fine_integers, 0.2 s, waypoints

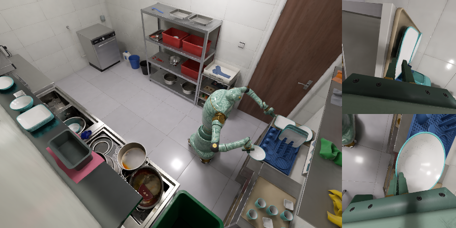R 479 -350 986, 35 19 -92, 85 34 40, 2. L 671 413 860, 88 -11 -46, 46 -5 89, 16. Base. Camera 187 -1421 2499, -32 56 -76, 87 50 1
47853,-35026,98639,16207,24091,5374,239,67149,41271,86017,16218,14493,8710,1564,0,0,0

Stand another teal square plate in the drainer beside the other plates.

47873,-35030,98682,16193,24070,5418,0,68767,41488,85255,16324,14334,8607,1564,-1,-2,0
